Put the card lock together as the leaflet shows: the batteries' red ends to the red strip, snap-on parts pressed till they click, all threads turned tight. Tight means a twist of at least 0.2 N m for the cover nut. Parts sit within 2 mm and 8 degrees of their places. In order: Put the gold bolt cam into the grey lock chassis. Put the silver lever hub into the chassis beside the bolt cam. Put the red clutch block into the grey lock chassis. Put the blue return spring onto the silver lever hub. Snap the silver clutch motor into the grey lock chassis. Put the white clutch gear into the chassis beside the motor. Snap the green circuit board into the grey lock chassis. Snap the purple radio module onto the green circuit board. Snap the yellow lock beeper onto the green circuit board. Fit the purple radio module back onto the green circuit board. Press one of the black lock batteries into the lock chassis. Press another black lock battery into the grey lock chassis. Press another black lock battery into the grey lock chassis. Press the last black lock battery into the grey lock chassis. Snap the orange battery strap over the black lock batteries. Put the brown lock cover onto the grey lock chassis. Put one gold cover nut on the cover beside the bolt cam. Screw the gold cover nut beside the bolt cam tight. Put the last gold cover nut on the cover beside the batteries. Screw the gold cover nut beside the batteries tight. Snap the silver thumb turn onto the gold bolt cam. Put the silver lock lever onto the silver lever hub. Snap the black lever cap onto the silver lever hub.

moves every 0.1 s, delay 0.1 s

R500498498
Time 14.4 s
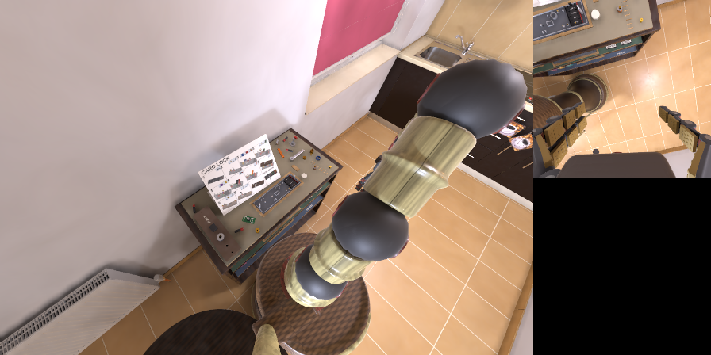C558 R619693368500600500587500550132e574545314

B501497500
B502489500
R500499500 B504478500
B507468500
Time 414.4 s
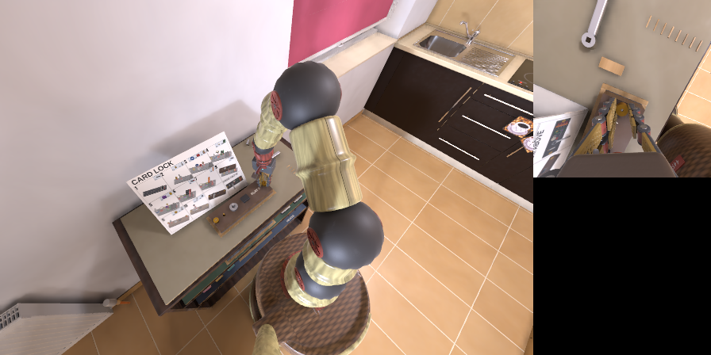C558 R499707378501600500588500453022e519550323

R500498498500559500500
R500498499500560500500
R499498499501560500500
R499498499501560500500
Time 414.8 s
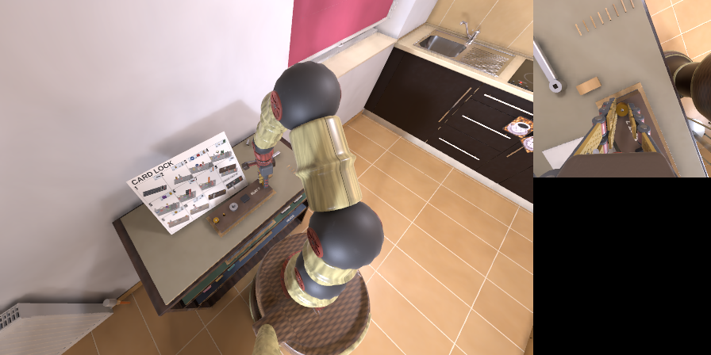C558 R499707378501600500534500406022e519550323

R499498499501560500500
R500498499501560500500
R500498499501560500500
R500498499501556500500
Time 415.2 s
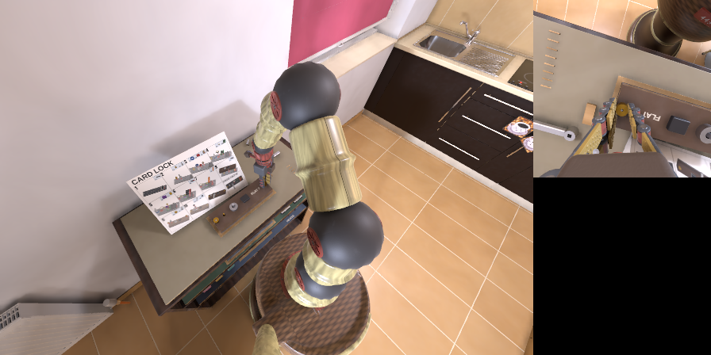C558 R499707378501600499444500417022e519551324

R500498499501536500500
R500498499500515500500
hold
hold
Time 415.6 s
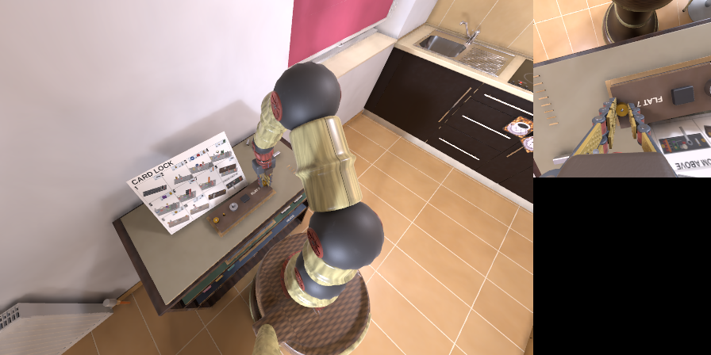C558 R499707378501600499414500448022e519551324

R500498499500500500510
R500498499500500500507
hold
hold
hold
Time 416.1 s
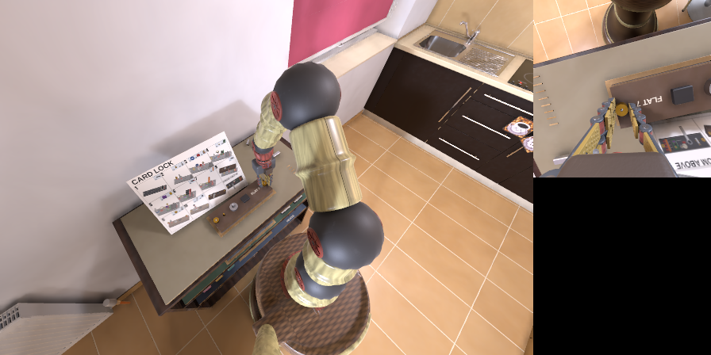C558 R499707378501600499414500448029e519551324

hold
R501499500500496500500
R501498500500478500500
R501498500500458500500
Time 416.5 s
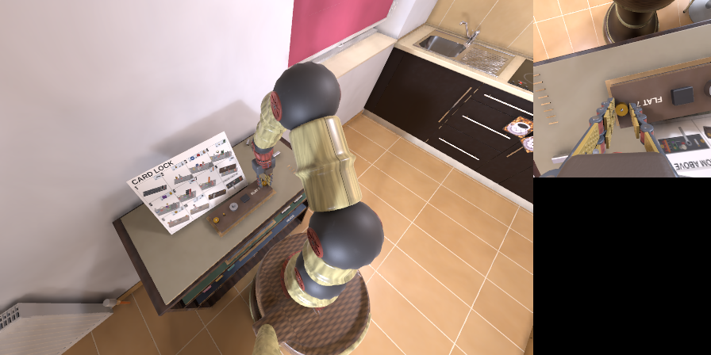C558 R499707378501600499415500447029e519551324

R501498499500447500500
R501499499500444500500
R500499499500444500500
R500499499500444500500
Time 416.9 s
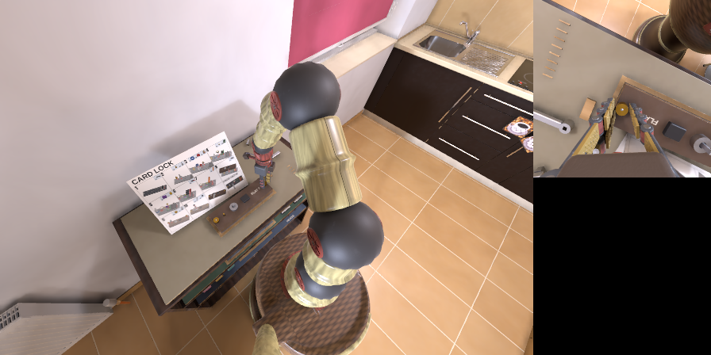C558 R499707379501600500475500403029e519551324

R501498499499444500500
R501498500499444500500
R501498500499445501500
R501499499500445501500
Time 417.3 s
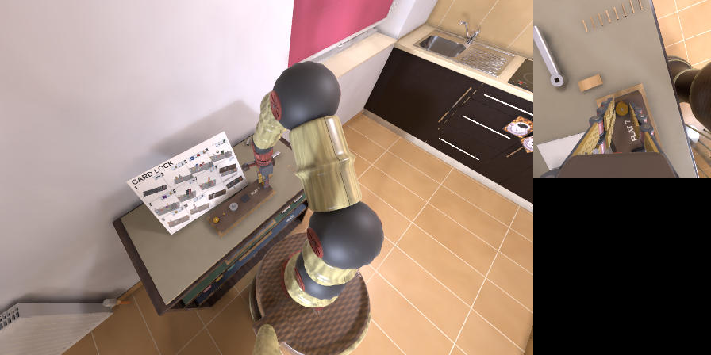C558 R499707379501600500551499414029e519550324

R501499499500444500500
R501499499500444500500
R500498500500444500500
R500498500500444500500
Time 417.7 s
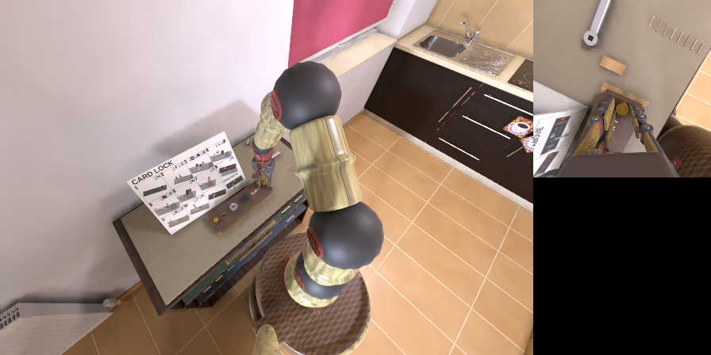C558 R499707378501600500594500465029e519550324

R501499499499444500500
R501499499499444500500
R501499499500445500500
R501498499500445500500
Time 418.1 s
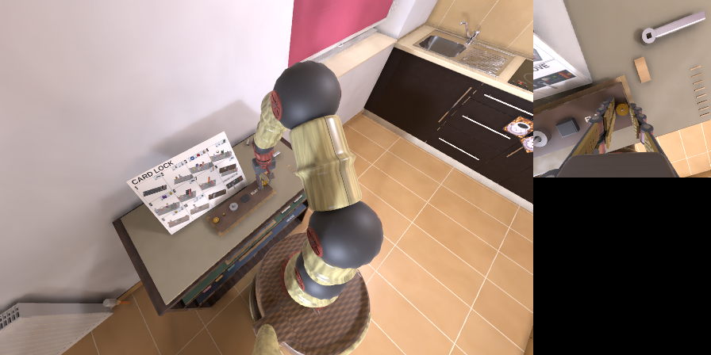C558 R499707379500600500587500550029e519550324

R501499499500444500500
R500498500500444500500
R500499499499444500500
R501498499499444500500
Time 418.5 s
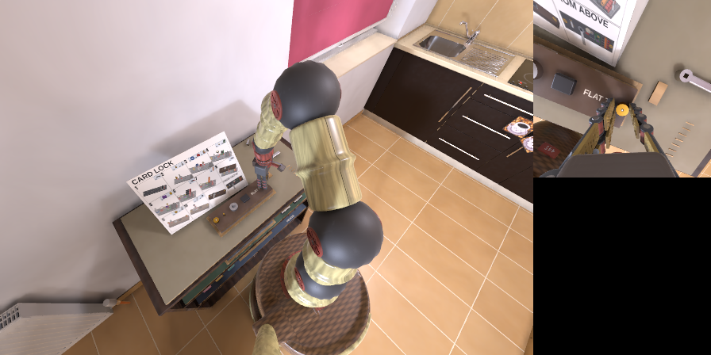C558 R499707379500600500536500593029e519550324

R501499499500444500500
R501499499500445501500
R501499499500445500500
R501498500500444500500
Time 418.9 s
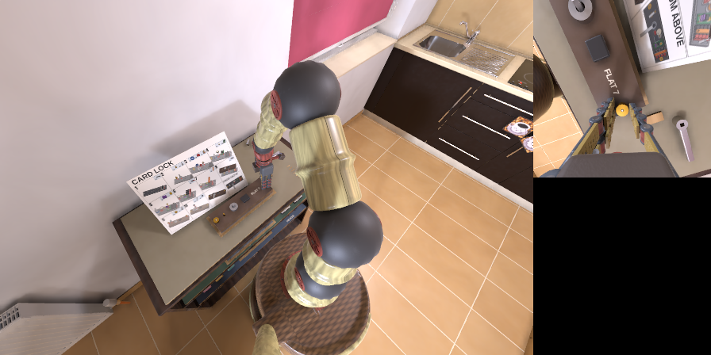C558 R499707378500600499451501587029e519550324

R500498499500444500500
R500498499499444500500
R501499499499444500500
R501499500500448500500
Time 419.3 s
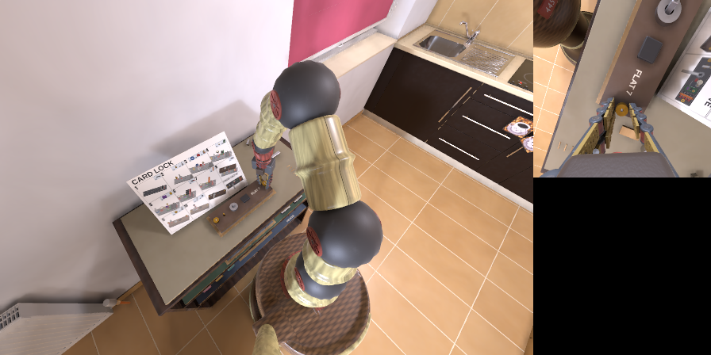C558 R499707378501600499404501527029e519550324

R501499499500466500500
R501498499500486500500
hold
hold
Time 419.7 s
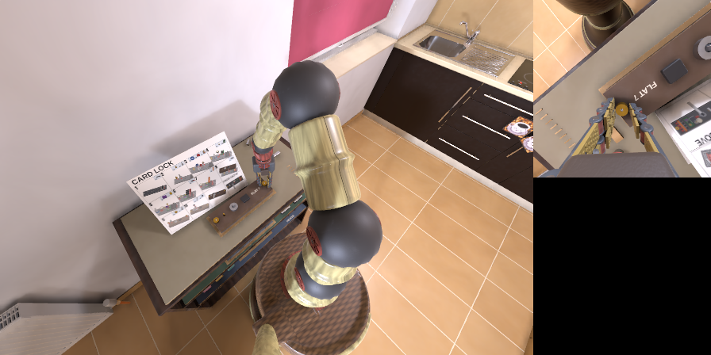C558 R499707378501600499401501487029e519550324

hold
R500499499500500500486
hold
hold
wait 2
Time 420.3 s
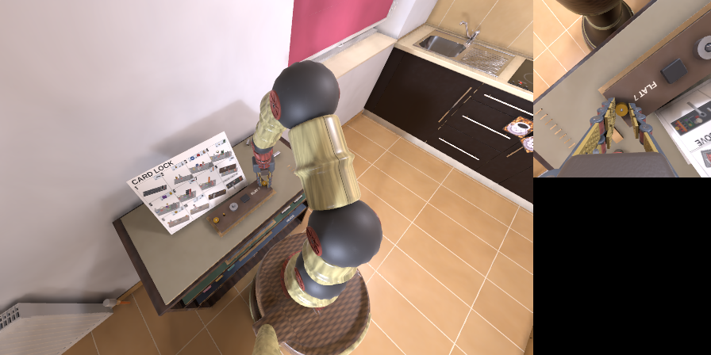C558 R499707378501600499401501487024e519550324

hold
hold
R501498499500500501492
R501498499500512501500
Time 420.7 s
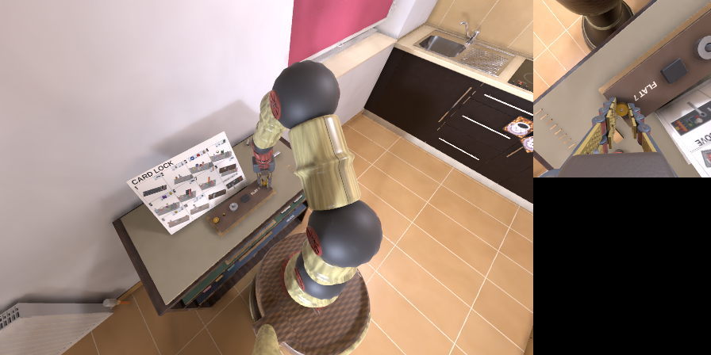C558 R499707378501600499401501487023e519550324

R501498499500532500500
R501498499500549500500
R501498499501555500500
R501498499501556500500
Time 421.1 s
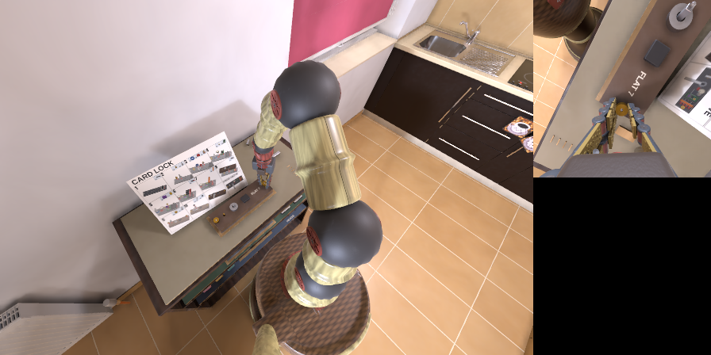C558 R499707378500600499406501534022e519550324

R501498499500556500500
R501498499500556500500
R501498499500556500500
R501498498500556500500
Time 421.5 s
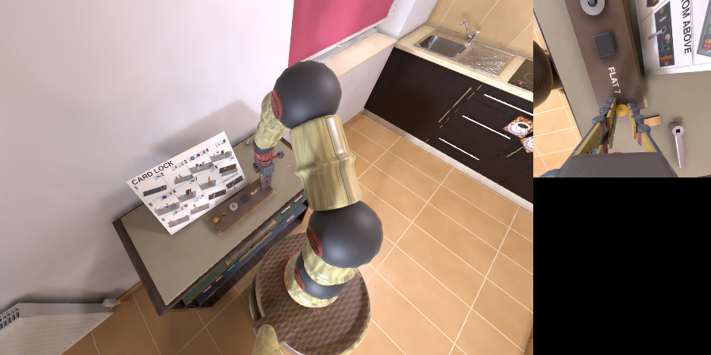C558 R499707378500600500458500591022e519550324

R501498498500556500500
R501498498500555500500
R500498498500555500500
R500498498500556500500
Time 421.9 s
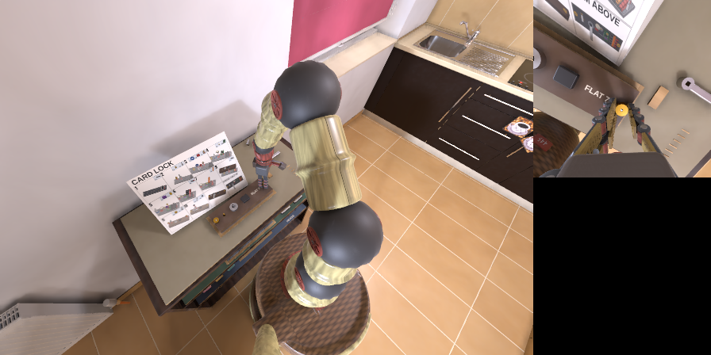C558 R499707378500600500533500594022e519550324

R500498498500556500500
R500498498500556500500
R500498498501556500500
R500498498501556499500
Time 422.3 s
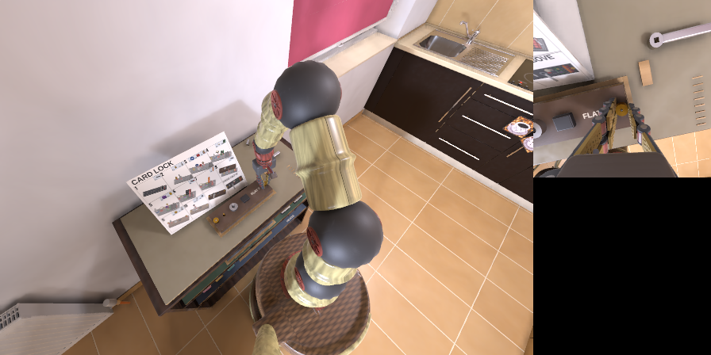C558 R499707378500600500590500543022e519550324

R500498498500556500500
R499498499500556500500
R499498499500556500500
R499498499500555500500
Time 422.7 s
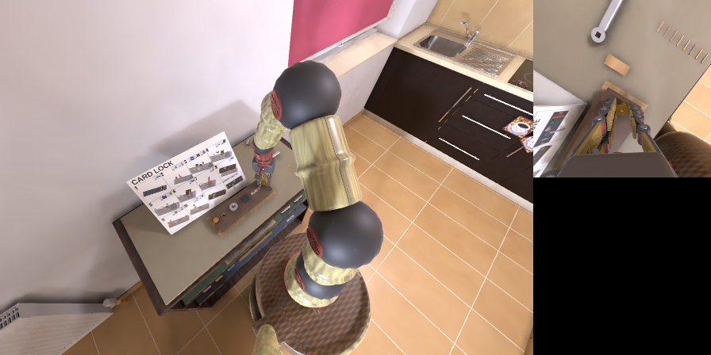C558 R499707378501600500594499467022e519550324

R499498499501555500500
R499498499501556500500
R500498499501556500500
R500498499500556501500
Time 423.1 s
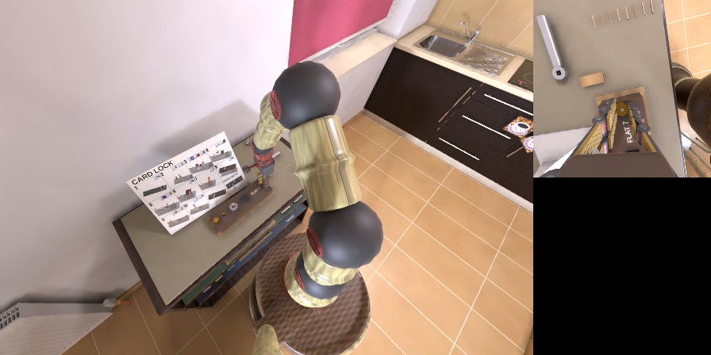C558 R499707378501600500544500410022e519550324

R500497499501556500500
R500497500501556500500
R500497500501555500500
R500497500501556500500
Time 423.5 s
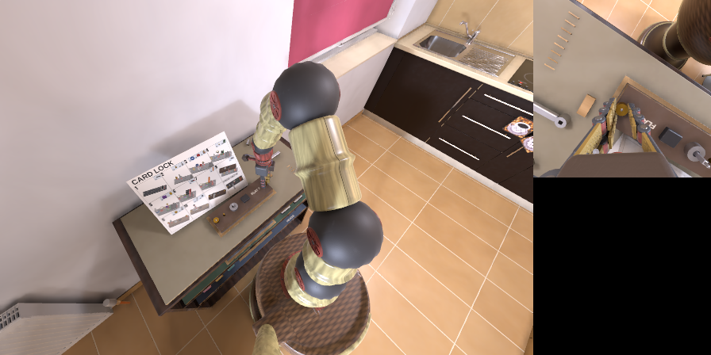C558 R499707378501600499468500405022e519551324

R500497500501556500500
R500497499501544500500
R501497499501523500500
hold
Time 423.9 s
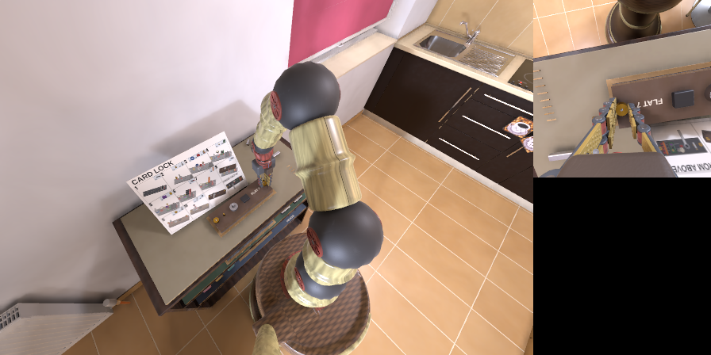C558 R499707378501600499416500446022e519551324

hold
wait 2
R501497499500500500510
R501497499500500500507
hold
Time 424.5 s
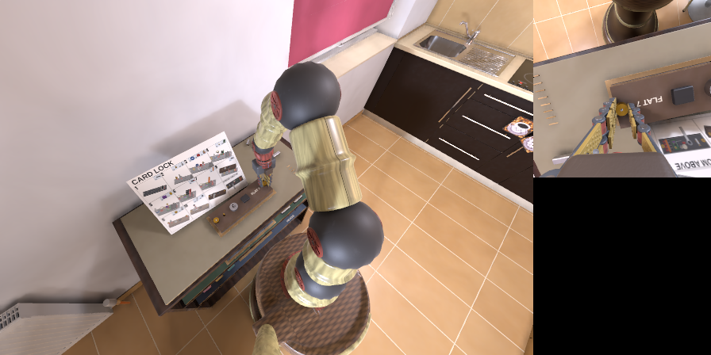C558 R499707378500600499415500448022e519551324

hold
hold
hold
R500499500500488500500
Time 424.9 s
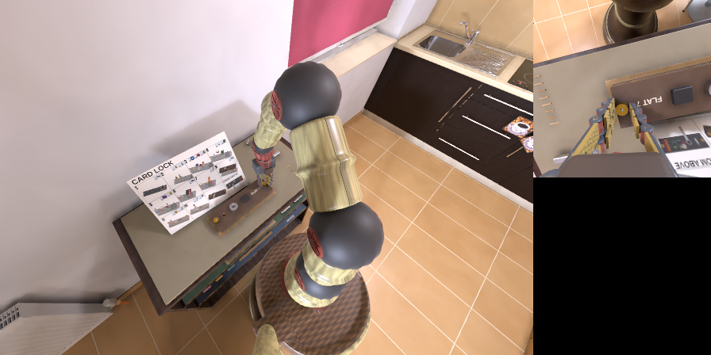C558 R499707378501600499415500448029e519550324

R500499500500467500500
R501499499500450500500
R501499499500444500500
R501499499500444500500
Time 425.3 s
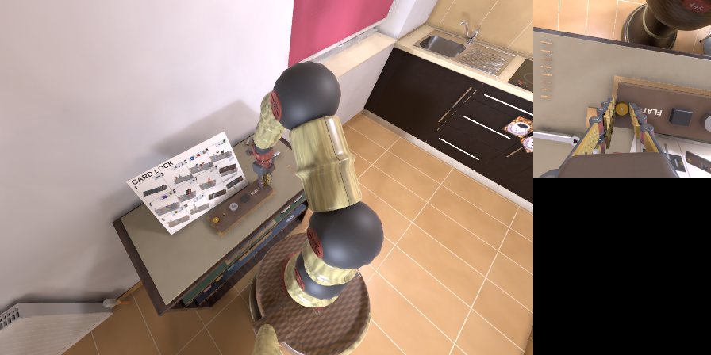C558 R499707378501600500449500414029e519551324

R501498499500444500500
R501498499499443500500
R500498500499443500500
R500499500500443500500
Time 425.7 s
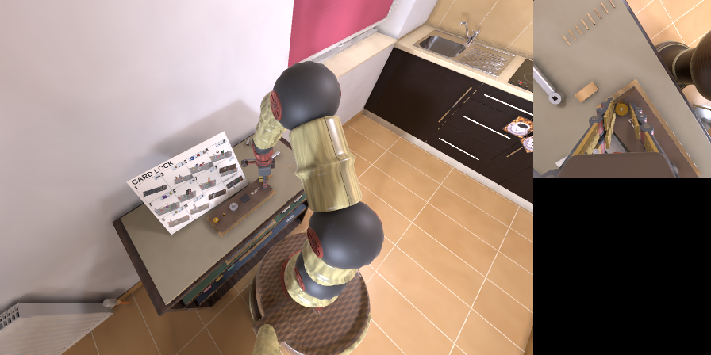C558 R499707378501600500516500401029e519550323

R501499499500443501500
R501499498499443500500
R501498499499444500500
R501499500500444500500
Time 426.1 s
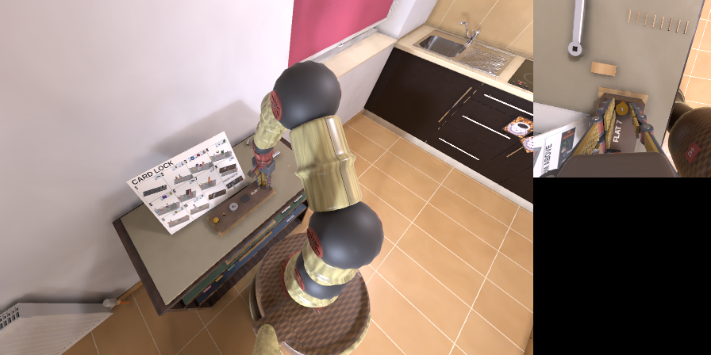C558 R499707378501600500582500442029e519550324

R501499500500443501500
R501499499500443500500
R501498499500443500500
R500498499500443500500
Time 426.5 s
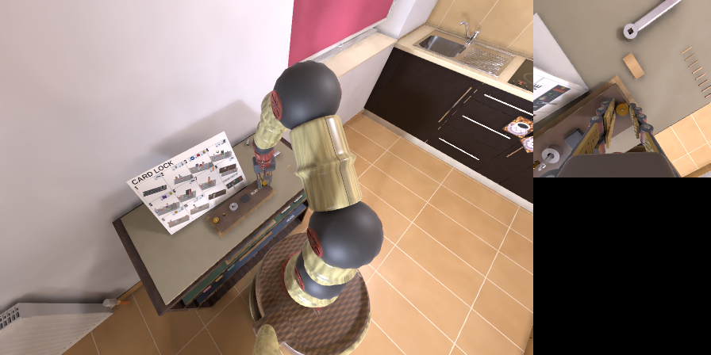C558 R499707378500600500596500527029e519550324

R500498499499444500500
R501499499499456500500
R501499500500476500500
hold
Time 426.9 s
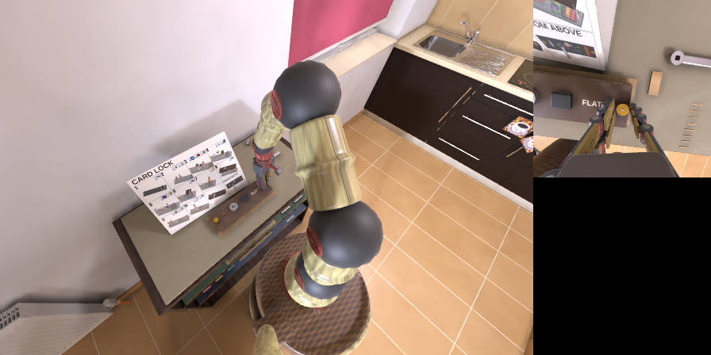C558 R499707378500600500557500582029e519550324

hold
hold
R501498499500500500484
hold
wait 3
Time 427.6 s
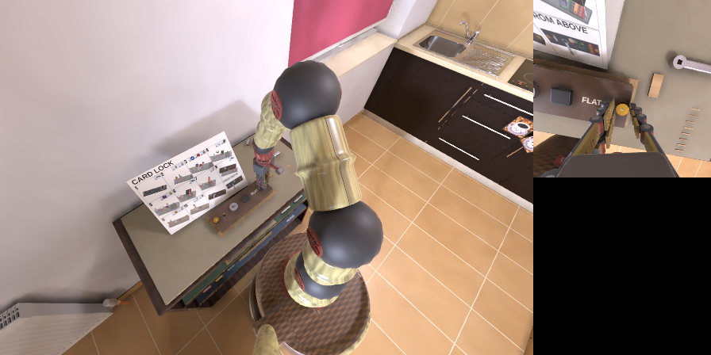C558 R499707378500600500555500584029e519550324

R500499499
hold
hold
hold
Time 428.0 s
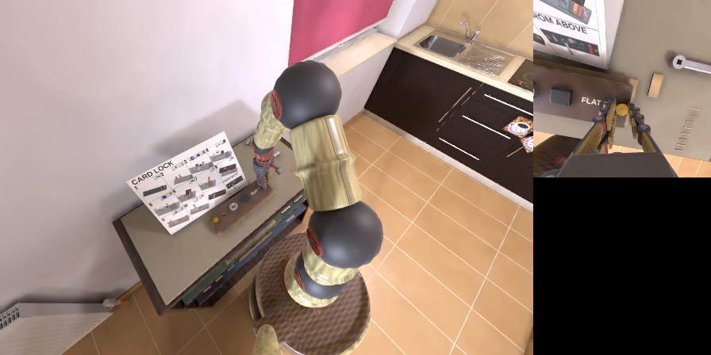C558 R499707378500600500555500584023e519550324

hold
R500499499500512500500
R500499499500534500500
R500499499500551500500
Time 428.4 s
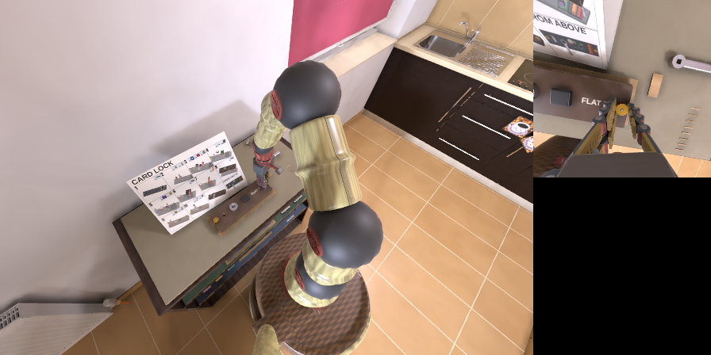C558 R499707379500600500559500581022e519550324

R500499499501557500500
R500499499501558500500
R500499499501558500500
R500499499501558500500
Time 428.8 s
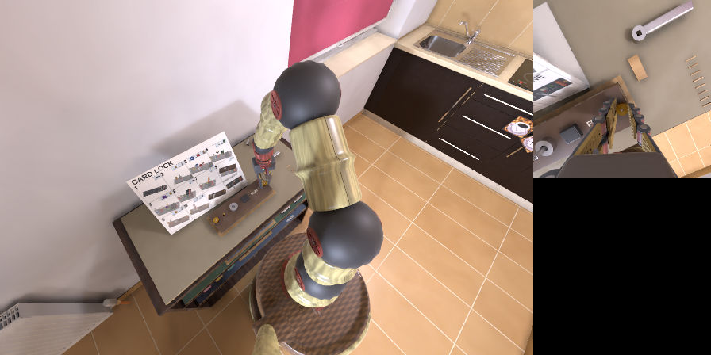C558 R499707379501600500598499519022e519550324

R500499499501558500500
R500499499501559500500
R500499499500559500500
R500499499501558500500
